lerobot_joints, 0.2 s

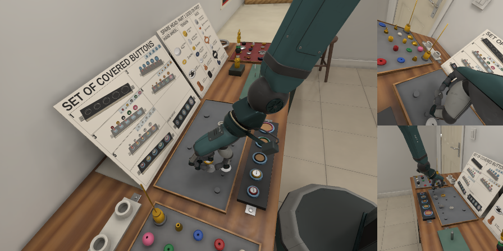R joints -46 52 108 -19 6, 440 426 44, -2 8 -100, 75 66 4, 10, tips 17 29 106, 18 64 108, 6 44 67. Torso joints 725. Camera 253 643 474, 55 -49 -68, -74 -67 -12
{"j1.pos": -46.4, "j2.pos": 52.2, "j3.pos": 107.9, "j4.pos": -19.5, "j5.pos": 6.2, "grip.pos": 10, "thumb_x.pos": 17.5, "thumb_y.pos": 29.4, "thumb_z.pos": 106.4, "index_x.pos": 17.5, "index_y.pos": 63.7, "index_z.pos": 108.3, "middle_x.pos": 6.1, "middle_y.pos": 44.2, "middle_z.pos": 66.5, "t1.pos": 725.4}

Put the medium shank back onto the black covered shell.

{"j1.pos": -45.1, "j2.pos": 49.2, "j3.pos": 117.4, "j4.pos": -25.5, "j5.pos": 6.5, "grip.pos": 6, "thumb_x.pos": 17.3, "thumb_y.pos": 31.2, "thumb_z.pos": 105.1, "index_x.pos": 18.5, "index_y.pos": 60.1, "index_z.pos": 106.2, "middle_x.pos": 6.1, "middle_y.pos": 44.2, "middle_z.pos": 66.4, "t1.pos": 725.4}
